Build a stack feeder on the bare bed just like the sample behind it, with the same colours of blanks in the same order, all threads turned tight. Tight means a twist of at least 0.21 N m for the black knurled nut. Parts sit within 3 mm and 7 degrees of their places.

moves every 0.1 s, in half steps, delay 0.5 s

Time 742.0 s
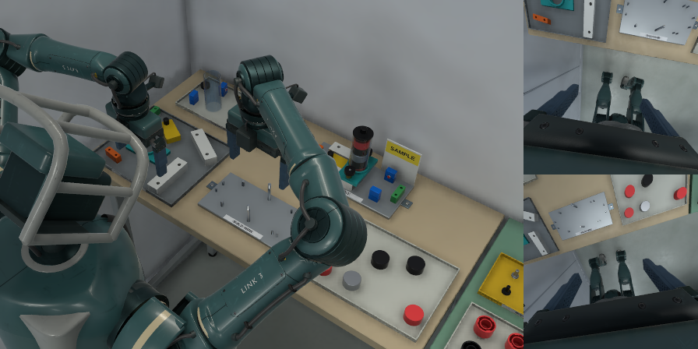C547 R503714460500600501577500436110e528671389 L443729481500600499577500436110e376687512

hold
B503498500
B510493499
B520485497
B530478495
B538472494
B543468494
B547465494
B548465493
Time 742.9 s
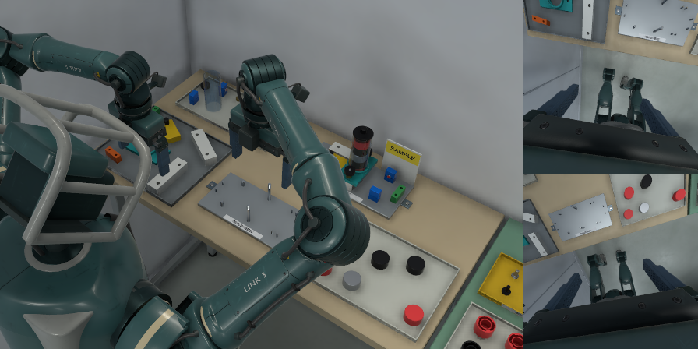C547 R505714460501600501577500436110e529671389 L446729481500600499577500436110e378687513

B546466493
B542469494
B535474495
B527480496
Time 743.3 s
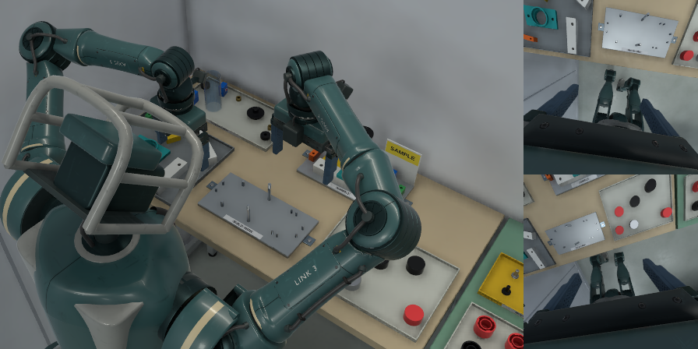C547 R526714464501600501576500435110e547671392 L467729486500600499576500434110e397687518

B517487497
hold
hold
hold
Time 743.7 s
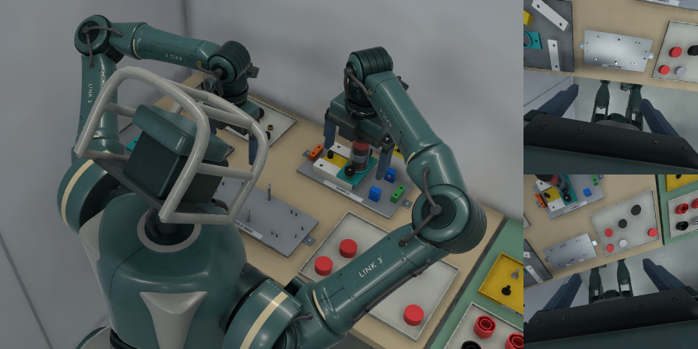C547 R550714467500600501574500433110e570671395 L492729490499600499574500433110e423687524

hold
hold
hold
hold
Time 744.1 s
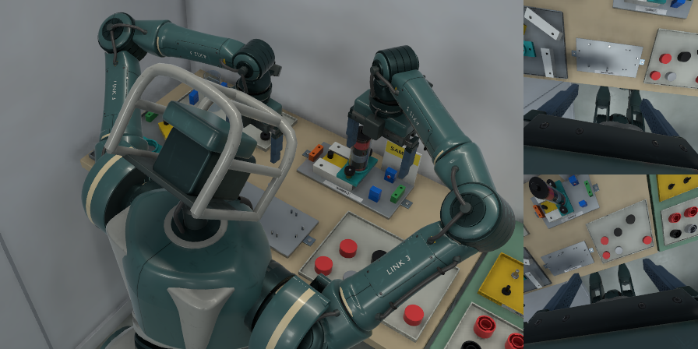C547 R558714468500600501574500433110e580671396 L499729491499600499574500433110e434687526

E502501
E518506
E543516
E567524
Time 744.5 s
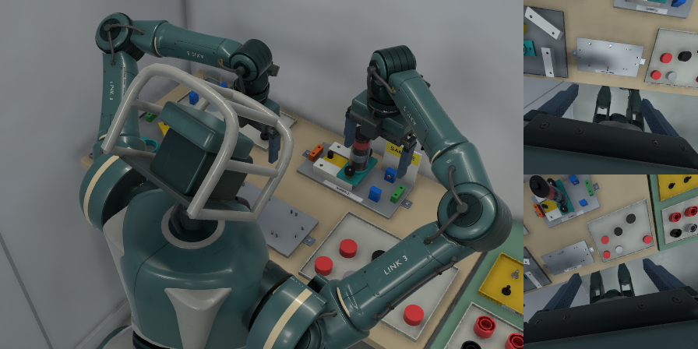C547 R558714468500600501574500433110e579671396 L499729491500600499574500433110e433687526

E572526
E555520
hold
hold
hold
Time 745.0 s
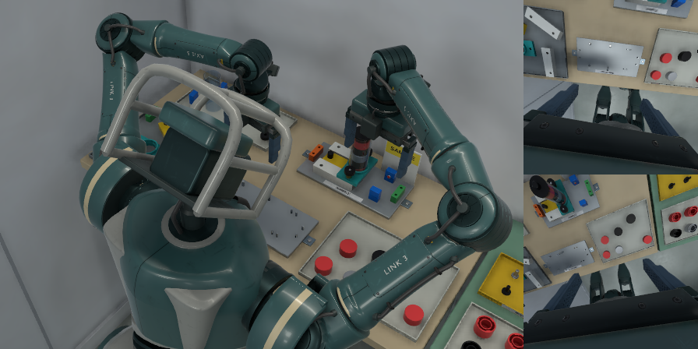C547 R558714468500600501574500433110e580671396 L499729491500600499574500433110e433687526

hold
hold
hold
R504514498500500500496 L495506509500492500496
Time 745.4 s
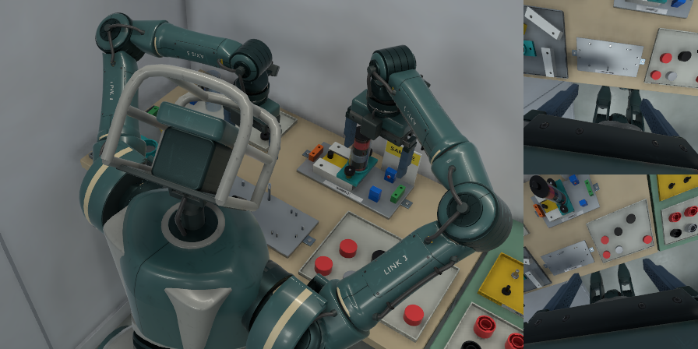C547 R558714468500600501574500433110e580671396 L499729491500600499574500433110e433687526

R508534494500500500484 L489516520500482500486
R518566490 L478532540500472500500
R522592486500498500480e531534485 L469546559500464500482
R530616483e535542481 L458560576500456500500
R533626480498498501483e536548483 L453568585500454500484
R534634477498498501500e537554484 L451574588502454499500
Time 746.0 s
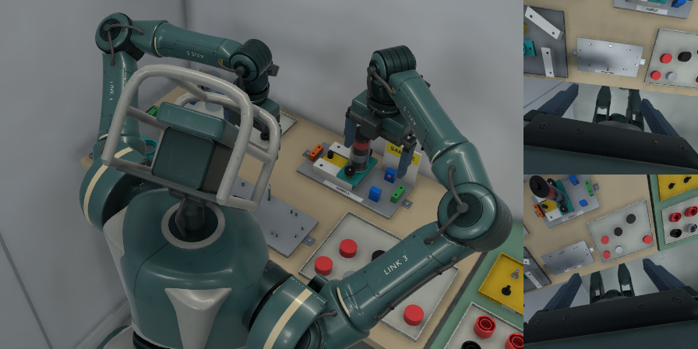C547 R558715468501600501574500433109e580671396 L499730492500600499575500434110e433687526

R534636477500498500491e534556488 L450576591503454501487
R533626480500498500500e529554492 L449576589501454502500
R531616480e524550494 L449576589501454502492
R523598484500498500500e518542497 L451580588503454501500
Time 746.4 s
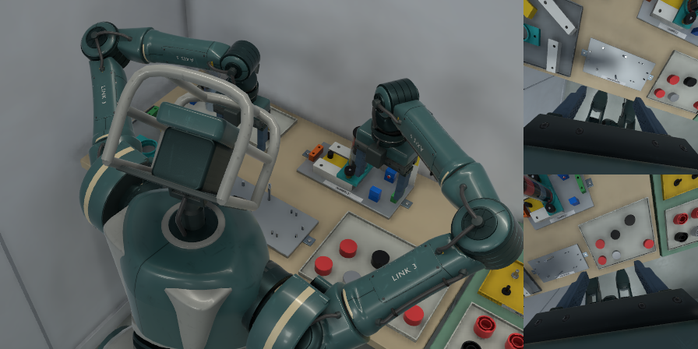C547 R562733465501600501575500433080e586678393 L493739503500600499589500455083e422695528

R519578488 L452580586503456501500
R512552493 L457576577502458499500
R508532494 L463572566502462499500
R503514497 L472562551502466499500
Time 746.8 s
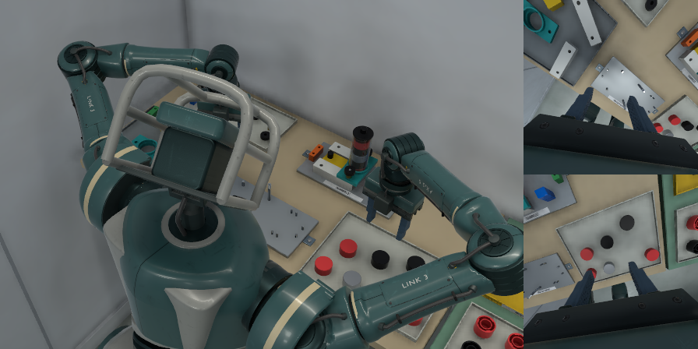C547 R569760460500600500576500435062e593689390 L483754522500600499599500487061e408706526

L480550535503474501500
R500500500 L489536520503484501500
L497524508500494500500
L501512502
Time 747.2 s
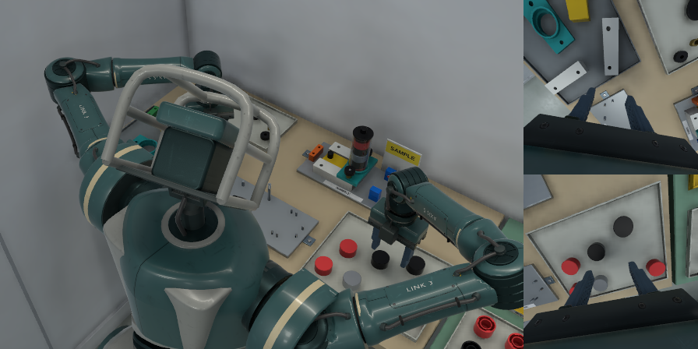C547 R573777458500600500576500435062e596697390 L474770539500600499598500519054e400714523

hold
L500500500502500499500
L500500500
hold
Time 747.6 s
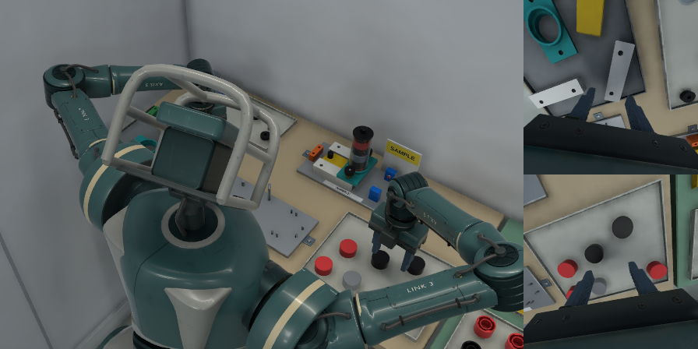C547 R574779457500600500576500435062e596698390 L469781547500600500593500537054e399717523

hold
L504510500500498500494
L507522501500498500491
L507534501
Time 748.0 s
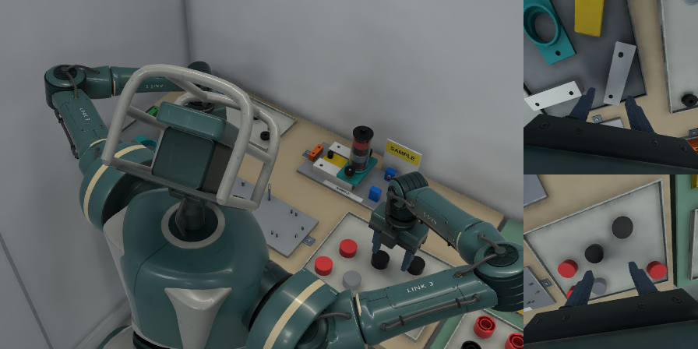C547 R574779457500600500576500435062e596698390 L469783548500600500593500538054e399717523

L507540501500498500500
L504534498
L502522499
L500510500
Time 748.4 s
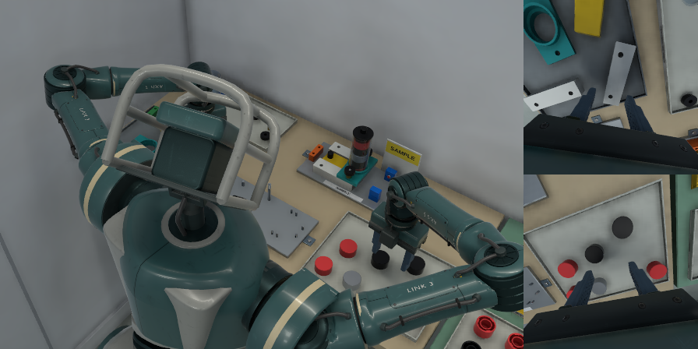C547 R574779457500600500576500435062e596698390 L469784548500600500592500538048e399717523

Le503496501
hold
L500500500500500500478
hold
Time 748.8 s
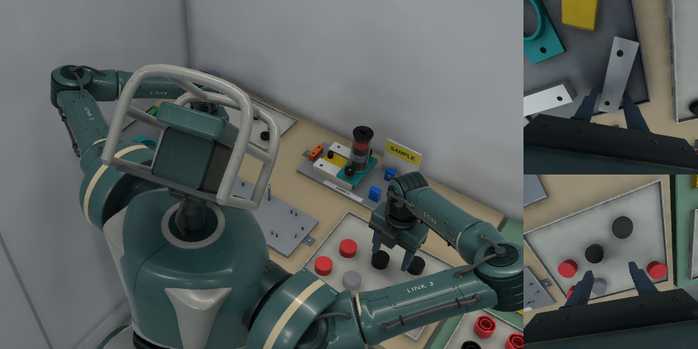C547 R574779457500600500576500435062e596698390 L471791548500600500592500540045e402718525

L500500500
hold
hold
hold
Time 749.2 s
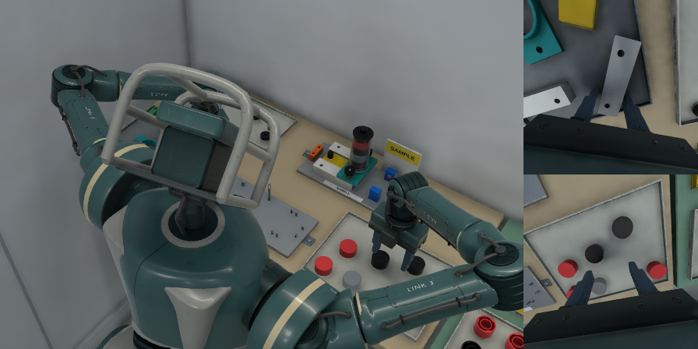C547 R574779457500600500576500435062e596697390 L471792548500600500592500540045e402718525

L500486500
L502472499
L506456489500496500500
L514448472500490500500
L529444444500482500500
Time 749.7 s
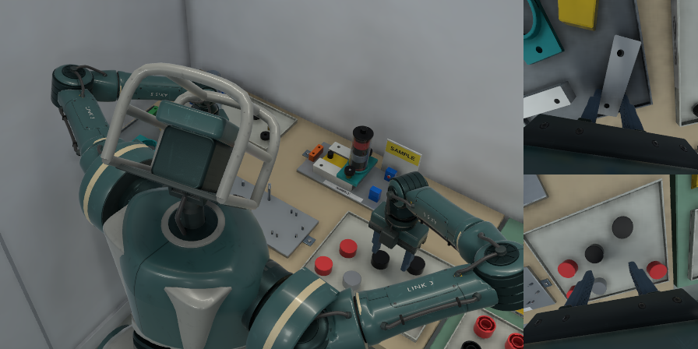C547 R574779457500600500576500435062e596697390 L471792548500600500592500540032e402718525

L542446419500474500500e518480507
L550452398500472500500e527476512
L555458390499470498500e542472517
L557464384499470498500e557470521
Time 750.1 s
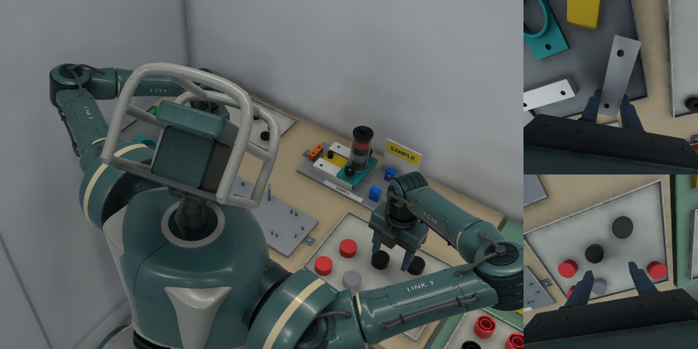C547 R574779458500600500576500435062e596697390 L471786546500600500591500542032e401717524

L557470384499470498500e570464522
L553480390499472498500
L547490402497474499500
L538506421497476499500
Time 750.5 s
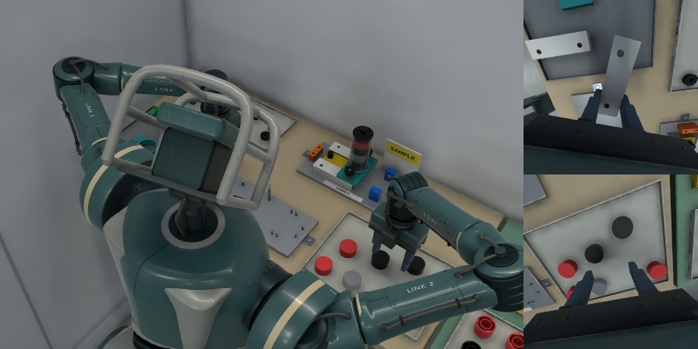C547 R574779457500600500576500435062e596698390 L480776529500600500582500557032e404714526

L530516442499480498500
L517522469500488500500
L505522487
L501514497
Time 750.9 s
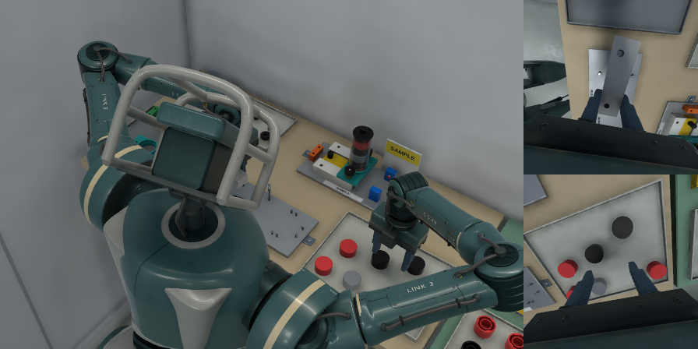C547 R574779457500600500576500435062e596698390 L491770503500600500567500574032e422706531

L500506500
hold
hold
hold
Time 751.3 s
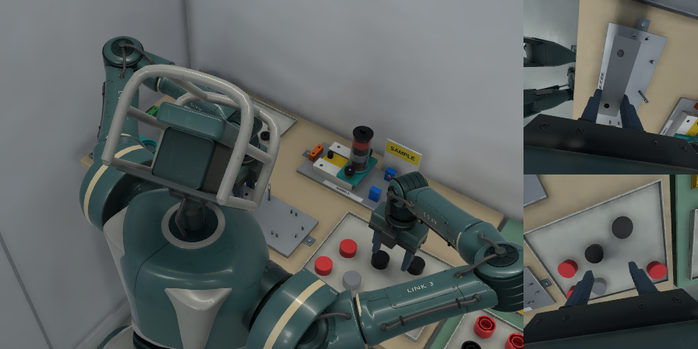C547 R574779457500600500576500435062e596698390 L495774495500600500559500580032e431705532

hold
L500500500
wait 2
L501500502
L505502502500498500500
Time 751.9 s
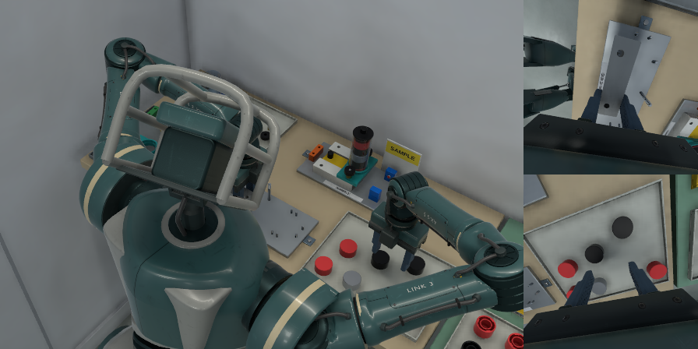C547 R574779457500600500576500435062e596698390 L495775495500600500559500580032e432706532

L506504504
L505506502500498500500
L501508502e504496498
L500510500
L499510498
L499512498
L500512500
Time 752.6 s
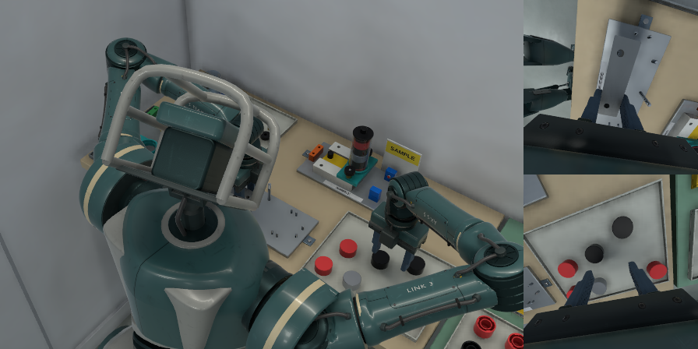C547 R574779457500600500576500435062e596698390 L496776496500600500559500581032e432706532

L500512500
L500510500
L500512500
L500512500
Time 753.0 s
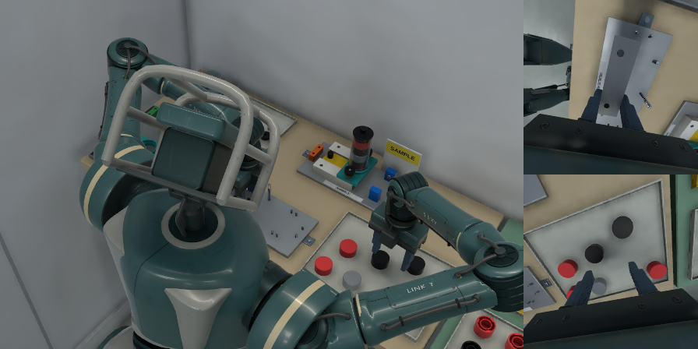C547 R574779457500600500576500435062e596698390 L496778496500600500558500581032e433706532

L500512500
L500510500
L500510500
L500510500
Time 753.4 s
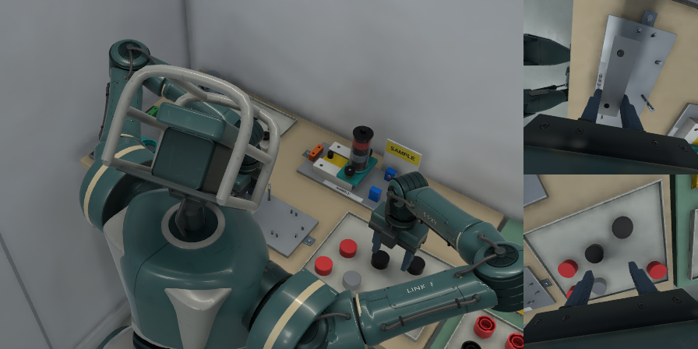C547 R574779457500600500576500435062e596698390 L496780496500600500558500581032e433708533

L500512500
L500512500
L500512500
L500510500
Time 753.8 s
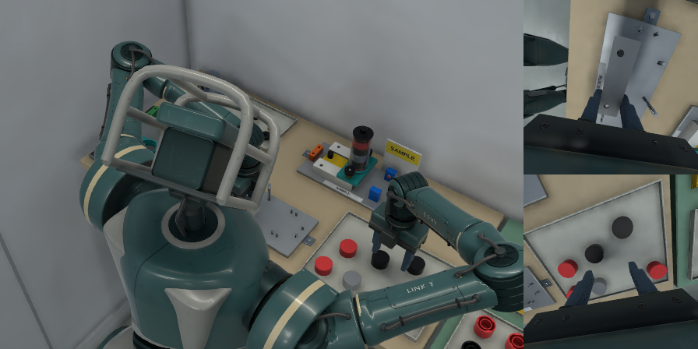C547 R574779457500600500576500435062e596698390 L496783496500600500558500581032e434709533

L498510501
L497510499
L499512498
L500512500
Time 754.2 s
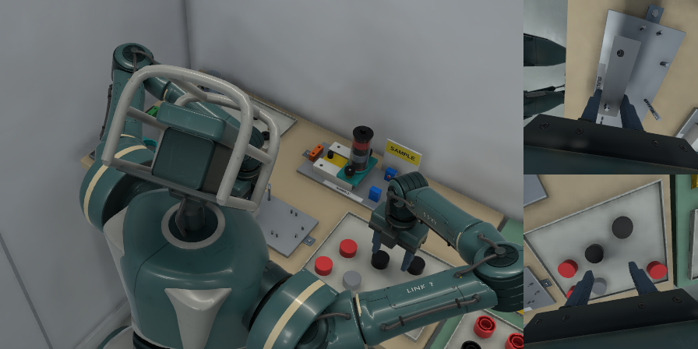C547 R574779457500600500576500435062e596698390 L496785496500600500558500581032e434710533

L500512500
L500510500
L500510500
L500508500
